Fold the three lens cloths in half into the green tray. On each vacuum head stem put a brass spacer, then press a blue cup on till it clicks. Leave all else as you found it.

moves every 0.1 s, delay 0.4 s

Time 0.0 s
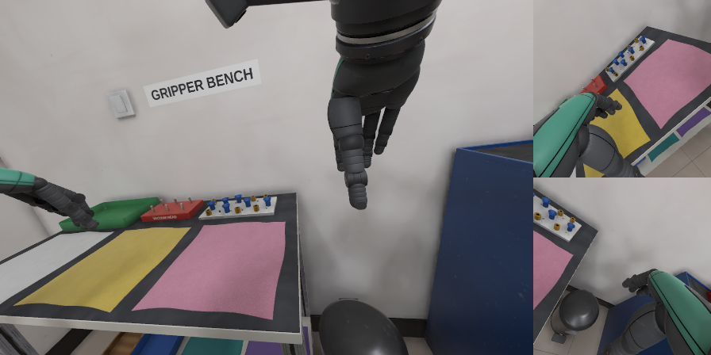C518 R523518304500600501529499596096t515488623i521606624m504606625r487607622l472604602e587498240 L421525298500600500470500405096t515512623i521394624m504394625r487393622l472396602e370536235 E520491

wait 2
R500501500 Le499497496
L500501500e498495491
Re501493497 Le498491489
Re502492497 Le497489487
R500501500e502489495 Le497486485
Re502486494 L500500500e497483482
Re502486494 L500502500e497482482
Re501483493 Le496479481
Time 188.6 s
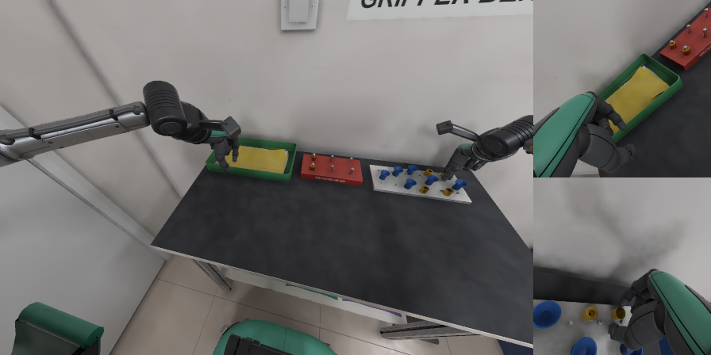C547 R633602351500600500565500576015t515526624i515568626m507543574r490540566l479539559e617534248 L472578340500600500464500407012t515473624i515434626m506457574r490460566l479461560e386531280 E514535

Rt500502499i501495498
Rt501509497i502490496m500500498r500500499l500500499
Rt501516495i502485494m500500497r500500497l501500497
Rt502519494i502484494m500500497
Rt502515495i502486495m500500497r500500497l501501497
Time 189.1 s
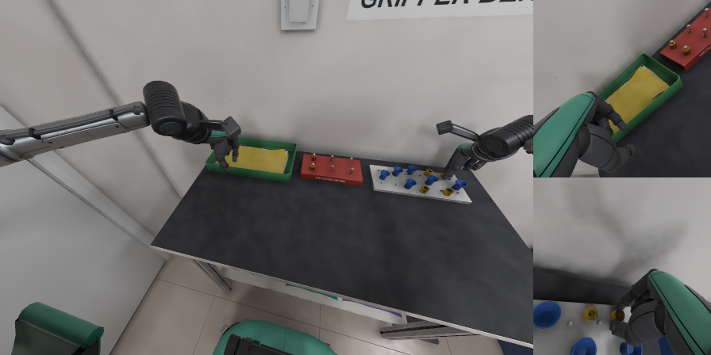C547 R633602351500600500565500576006t515530625i516560627m506543574r490540566l479539559e617534248 L472578340500600500464500407012t515473624i515434626m506457574r490460566l479461560e386531280 E514535

Rt502510497i501492497m500500497r500500497l501501497
Rt502508498i501493498m500500497
Rm500500497r500500497l500500498
Rt502508498m500500497l500500498
Rm500500497r500501498l500501498
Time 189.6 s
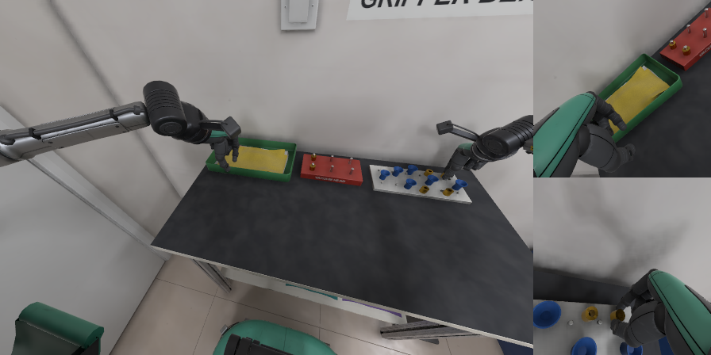C547 R633602351500600500565500576004t514532624i516558625m507544570r490540562l479539556e617534248 L472578340500600500464500407012t515473624i515434626m506457574r490460566l479461560e386531280 E514535

R500498500
R500492500m500501498r500501499l500501499
R500486500
R500483499r499501499
R500484499
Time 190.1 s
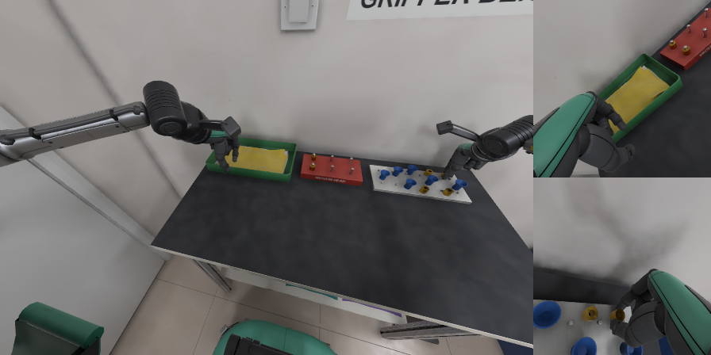C547 R633602351500600500565500576005t515532624i516559626m507544566r490541558l479540552e617534248 L472578340500600500464500407012t515473624i515434626m506457574r490460566l479461560e386531280 E514535

R497484501
R494485501
R487485503500501500500
R480486504500502500500
R475490506500502500500
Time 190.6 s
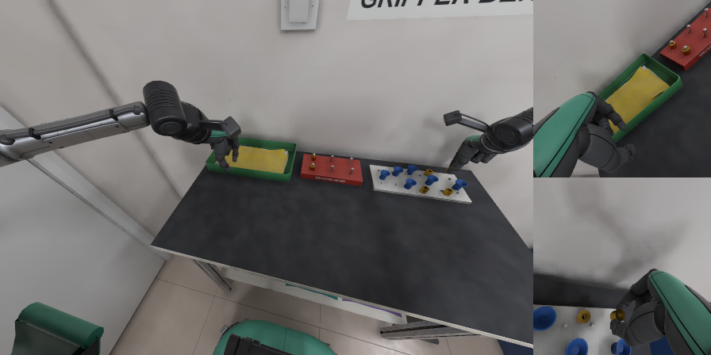C547 R633595351501600500565500576006t515532624i516559626m507545564r490542557l479541552e618532247 L472578340500600500464500407012t515473624i515434626m506457574r490460566l479461560e386531280 E514535

R475495506500502500500
R474497506500502500500
R471498506500502500500e493495511
R468498507500502500500
R466498507500502500500
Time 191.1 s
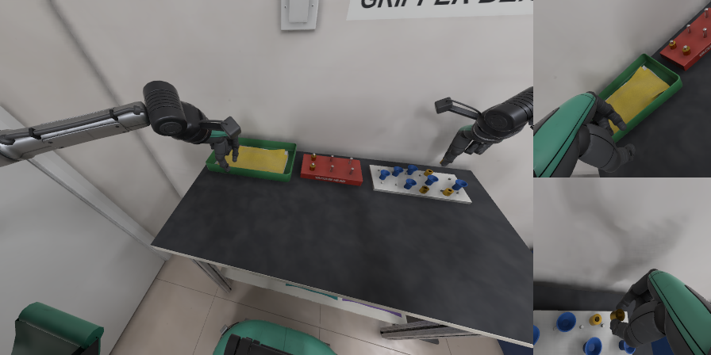C547 R624589352501600500567500575006t515532624i516559626m507545564r490542557l479541552e617530249 L472578341500600500464500407012t515473624i515434626m506457574r490460566l479461560e386531280 E514535

R464499507500502500500
R463499508500503500500
R462499508
R461499508500502501500
R460499509500502501500
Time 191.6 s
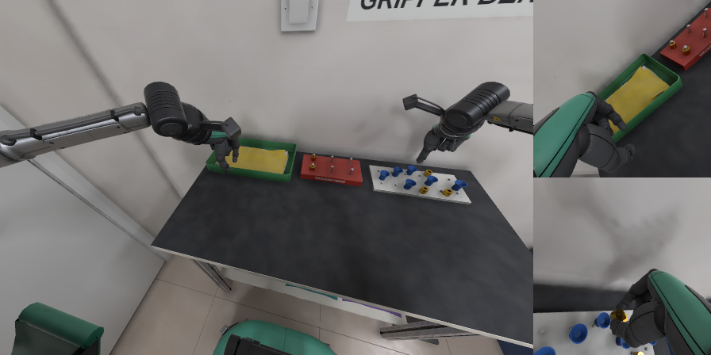C547 R608588356500600500569500572006t515532624i516559626m507545564r490542557l479541552e613528255 L472578341500600500464500407012t515473624i515434626m506457574r490460566l479461560e386531281 E514535

R461499509500503500500
R462499508t503508498m500500499r500501499
R463499508500502500500
R465499508
R467499507500501500500
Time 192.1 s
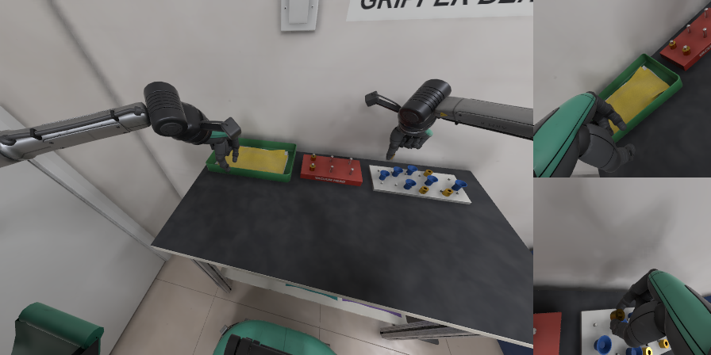C547 R588588360500600500573500569006t515532624i516559626m507545564r490542557l479541552e606528264 L472578341500600500464500407012t515473624i515434626m506457574r490460566l479461560e386531281 E514535

R470499506
R472499506500501500500
R474499505
R477499505
R479500504
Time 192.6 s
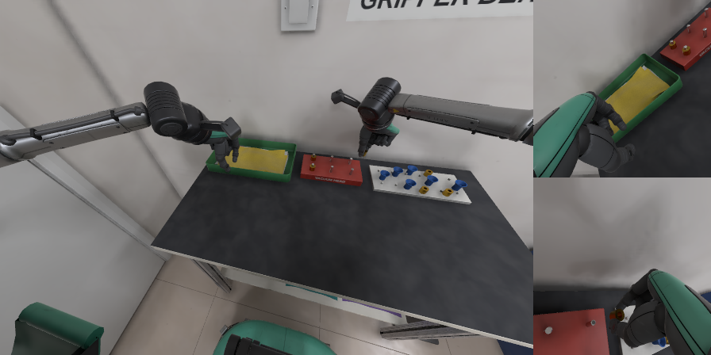C547 R569588364500600500575500567006t517531624i516559626m507545564r490542557l479541551e595528273 L472578341500600500464500407012t515473624i515434626m506457574r490460566l479461560e386531281 E514535

R481501504
R483503503t500508498
R485505503
R486506503
R487506503
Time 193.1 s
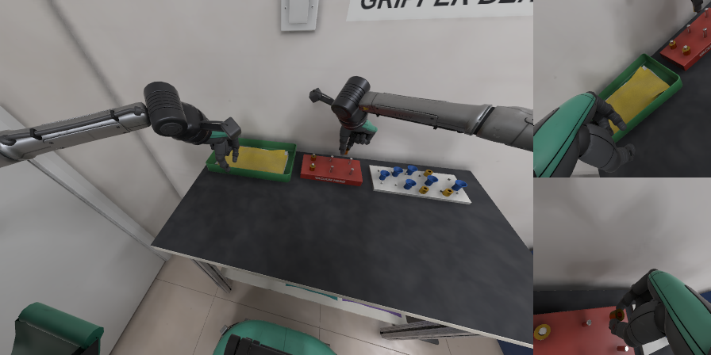C547 R558587366500600500575500566006t517531624i516559626m507545564r490542557l479541551e586529278 L472578341500600500464500407012t515473624i515434626m506457574r490460566l479461560e386531281 E514535

R492504501
hold
hold
hold
R500500500
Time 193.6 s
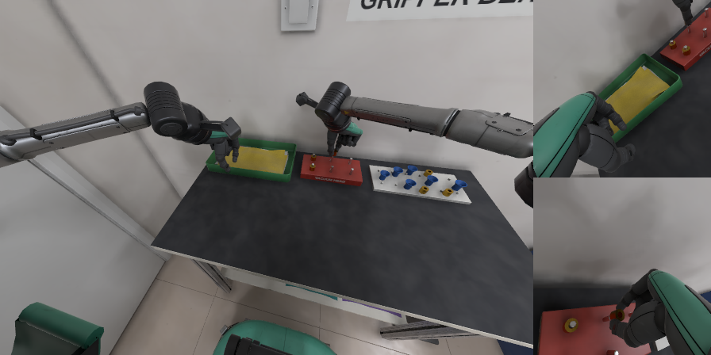C547 R550590368500600500575500566006t516531624i516559626m507545564r490542557l479541551e580531281 L472578341500600500464500407012t515473624i515434626m506457574r490460566l479461560e386531281 E514535

hold
R501501500
R501502500
R501503500
R500503499
R500503499
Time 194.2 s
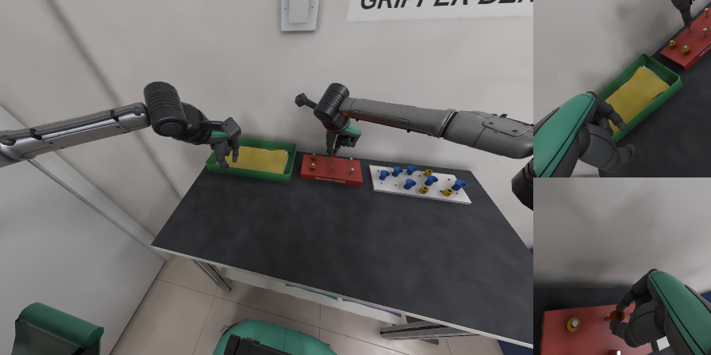C547 R549591368500600500575500566006t516531624i516559626m507545564r490542557l479541551e579531281 L472578341500600500464500407012t515473624i515434626m506457574r490460566l479461560e386531280 E514535

R500503500
R500504500
R499505500
R500505500
R500505500
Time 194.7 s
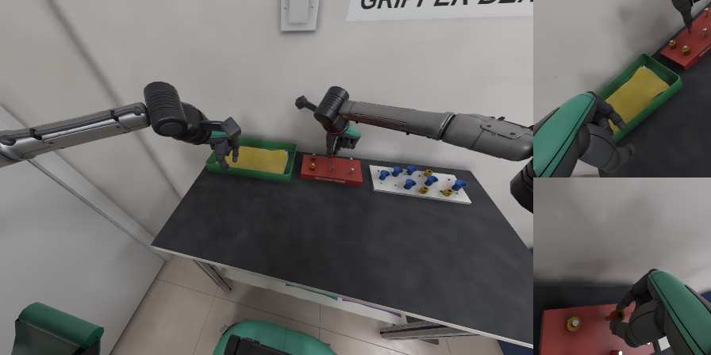C547 R549592368500600500575500566006t516531624i516559626m507545564r490542557l479541551e579532281 L472578341500600500464500407012t515473624i515434626m506457574r490460566l479461560e386531280 E514535

R500505499
R500506499
R500505500
R500504500
R500503500
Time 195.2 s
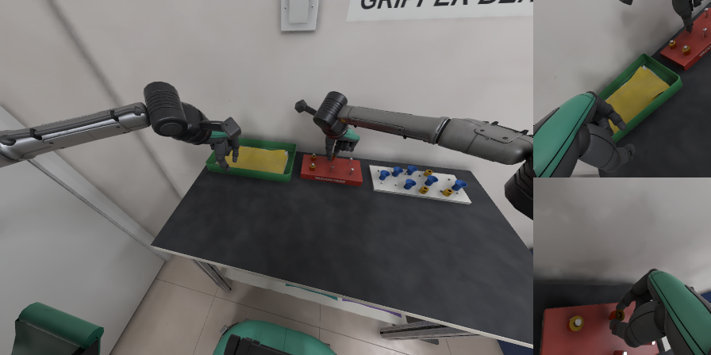C547 R549595368500600500575500566006t516531624i516559626m507545564r490542557l479541551e579533281 L472578341500600500464500407012t515473624i515434626m506457574r490460566l479461560e386531280 E514535

R500503499
R500502499
R500501500
hold
hold
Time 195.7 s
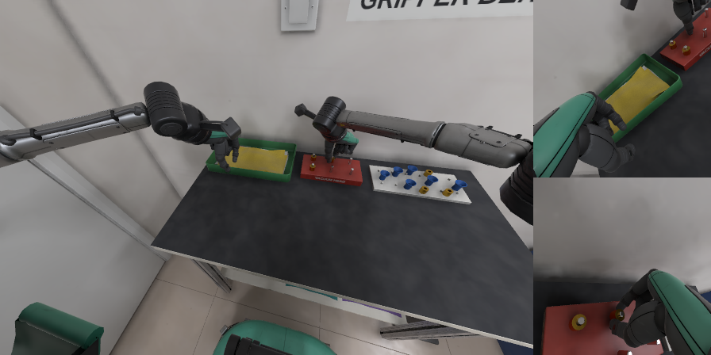C547 R549598368500600500575500566006t516531624i516559626m507545564r490542557l479541551e578534281 L472578341500600500464500407012t515473624i515434626m506457574r490460566l479461560e386531281 E514535

Rt501506498i501494498
Rt500502500i500498500
Rt500499500i500501500
Rt500499500i500501500
Rt500498500i500502500
Rt500498500i499502500
Rt500495500i499508500m500500502r500499501l500500501
Rt500496500i499509499m500499505r500499504l500499504
Rt500498500i500508499m500500505l500499503
